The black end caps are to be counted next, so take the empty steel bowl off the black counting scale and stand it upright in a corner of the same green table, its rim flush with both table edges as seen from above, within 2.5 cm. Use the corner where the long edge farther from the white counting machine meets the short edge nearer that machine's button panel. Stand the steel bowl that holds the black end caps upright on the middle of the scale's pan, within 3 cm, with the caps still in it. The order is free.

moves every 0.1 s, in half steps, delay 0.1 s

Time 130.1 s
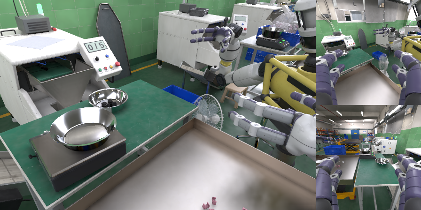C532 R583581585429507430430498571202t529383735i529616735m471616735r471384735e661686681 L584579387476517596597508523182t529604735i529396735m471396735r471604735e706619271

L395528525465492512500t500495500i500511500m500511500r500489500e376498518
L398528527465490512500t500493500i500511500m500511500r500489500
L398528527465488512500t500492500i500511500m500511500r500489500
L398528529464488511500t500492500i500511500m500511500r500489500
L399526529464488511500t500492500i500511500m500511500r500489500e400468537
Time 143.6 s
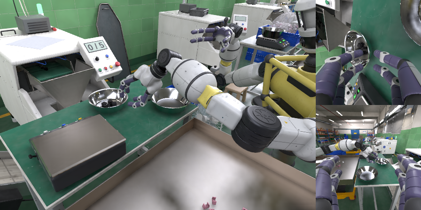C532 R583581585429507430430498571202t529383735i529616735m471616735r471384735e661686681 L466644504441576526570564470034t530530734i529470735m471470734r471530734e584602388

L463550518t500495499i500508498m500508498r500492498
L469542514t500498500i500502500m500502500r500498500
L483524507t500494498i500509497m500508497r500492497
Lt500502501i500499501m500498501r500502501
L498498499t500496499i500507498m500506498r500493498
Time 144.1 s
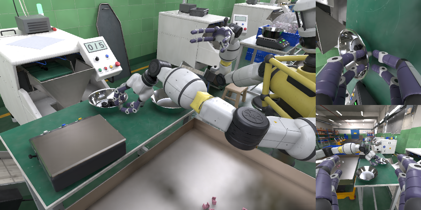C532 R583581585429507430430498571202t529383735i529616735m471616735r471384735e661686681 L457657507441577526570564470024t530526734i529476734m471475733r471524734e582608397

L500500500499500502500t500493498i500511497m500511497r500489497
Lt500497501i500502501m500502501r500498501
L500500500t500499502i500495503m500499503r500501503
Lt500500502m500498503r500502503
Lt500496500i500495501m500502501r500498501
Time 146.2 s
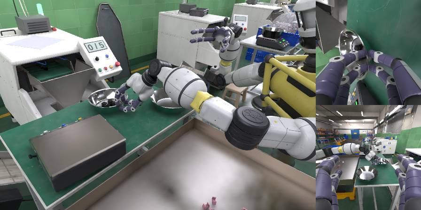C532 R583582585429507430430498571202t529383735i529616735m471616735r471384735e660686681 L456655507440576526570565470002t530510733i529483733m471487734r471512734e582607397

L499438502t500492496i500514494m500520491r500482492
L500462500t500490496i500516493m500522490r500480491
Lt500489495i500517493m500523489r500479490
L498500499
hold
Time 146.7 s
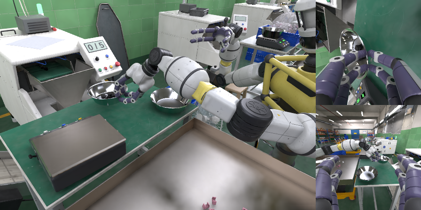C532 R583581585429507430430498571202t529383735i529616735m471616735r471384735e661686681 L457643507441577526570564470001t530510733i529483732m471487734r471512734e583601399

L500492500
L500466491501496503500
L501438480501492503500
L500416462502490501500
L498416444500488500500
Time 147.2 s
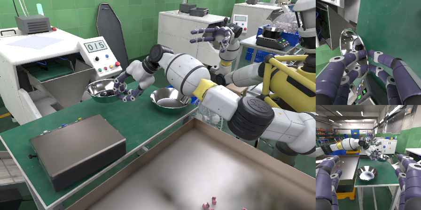C532 R583581585429507430430498571202t529383735i529616735m471616735r471384735e660686681 L456636505439576524570565472001t530510733i529484732m471488734r471512733e584597398

L494428420500488500500
L498446408500488500500
L495468395500488500500
L493482395500488500500
L495492391500488500500
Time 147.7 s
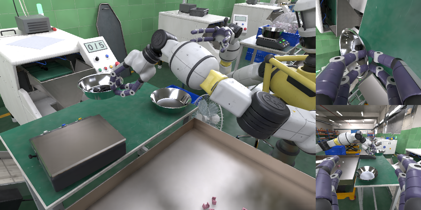C532 R583581585429507430430498571202t529383735i529616735m471616735r471384735e660687681 L456619483437576517573566480001t530510733i529484732m471488734r471512733e587588386

L495500389500488500500
L495502389500488500500
L494502388501486498500
L495500391501488498500
L494502388498488499500e515508441
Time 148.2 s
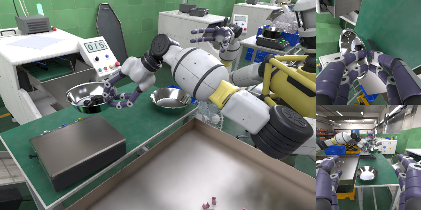C532 R583581585429507430430498571202t529383735i529616735m471616735r471384735e660687681 L454618453435575510574566489001t530510733i529484732m471488734r471512733e591588366

L495502386498486499500e515508445
L495502391500488500500
L496508394500492500500t499490495m500524488
L495520395
L495538422
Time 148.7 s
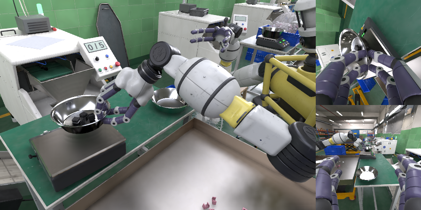C532 R583581585429507430430498571202t529383735i529616735m471616735r471384735e660687680 L453619422434575503575566497001t530510733i529484732m471488734r471512733e596590349

L497546450
L499540479
L500528496
L502510501
hold
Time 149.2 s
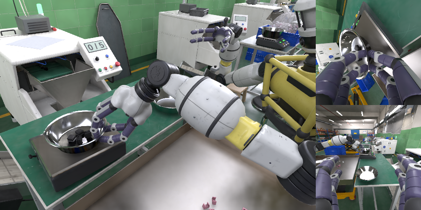C532 R583581585429507430430498571202t529383735i529616735m471616735r471384735e661686681 L452629410435576503576565497001t530510733i529484732m471488734r471512733e599596340

L500500500
hold
hold
L500498500
Lt500495498i500508497m500512495r500489496
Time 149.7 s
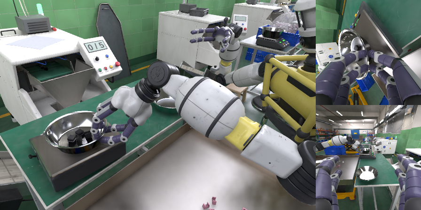C532 R583581585429507430430498571202t529383735i529616735m471616735r471384735e661686681 L452630410435576503576565497001t530510733i529484732m471488734r471512733e599596340

L500500500t500499500i500501500m500501500r500499500
L500500500500500500500t500502500i500498500m500498500r500502500
Lt500504500i500496500m500496500r500504500
Lt500512500i500488500m500488499r500513500
Lt500521501i500478501m500479500r500522500
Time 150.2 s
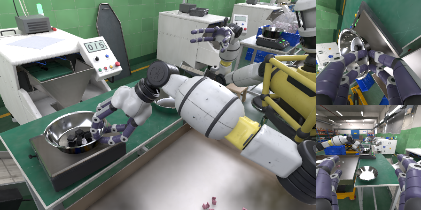C532 R583581585429507430430498571202t529383735i529616735m471616735r471384735e661686681 L452630410435576503576565497006t530513733i529482733m471485734r471514734e599596340

Lt500517501i500485501m500484500r500517500
Lt500509501i500495502m500491501r500509501
Li500503501
hold
L507490499
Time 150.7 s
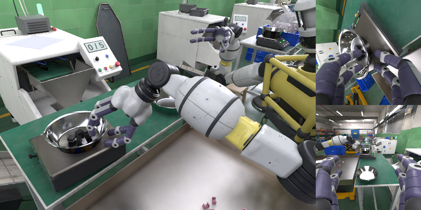C532 R583581585429507430430498571202t529383735i529616735m471616735r471384735e661686681 L452629410435576503576565497041t530532734i529466735m471467735r471533735e599596340

L521474499
L538452498
L552436498
L560430495
L566428496
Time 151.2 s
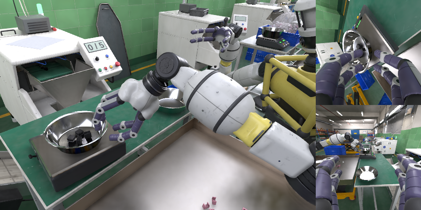C532 R583581585429507430430498571202t529383735i529616735m471616735r471384735e660686681 L460620410434575503575566497039t530532734i529468735m471467735r471533735e602592336

L568428497
L570432498
L563444497
L553456496
L532472498
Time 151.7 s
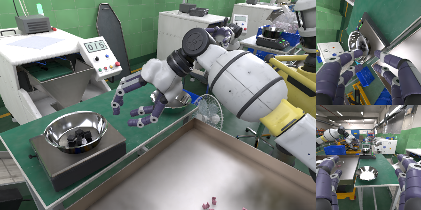C532 R583581585429507430430498571202t529383735i529616735m471616735r471384735e660687680 L478602409433575503574567497039t530532734i529468735m471467735r471533735e610584328

L512490499
hold
hold
hold
hold
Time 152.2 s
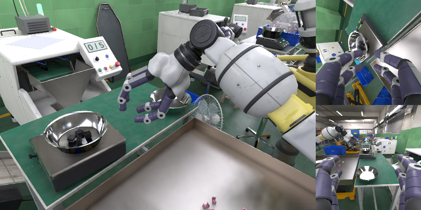C532 R583581585429507430430498571202t529383735i529616735m471616735r471384735e661686681 L482598409435576503576565497039t530532734i529468735m471467735r471533735e611582327

hold
hold
hold
hold
hold
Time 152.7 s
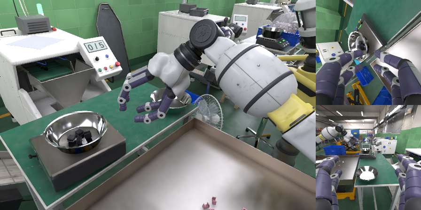C532 R583581585429507430430498571202t529383735i529616735m471616735r471384735e661686681 L482598409435576503576565497039t530532734i529468735m471467735r471533735e611582327

hold
hold
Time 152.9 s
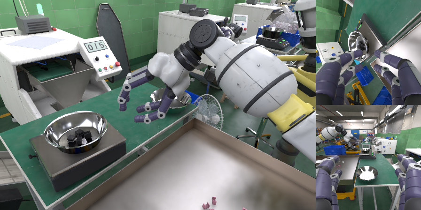C532 R583581585429507430430498571202t529383735i529616735m471616735r471384735e661686681 L482598409435576503576565497039t530532734i529468735m471467735r471533735e611582327

hold
hold
hold
hold
hold
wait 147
done
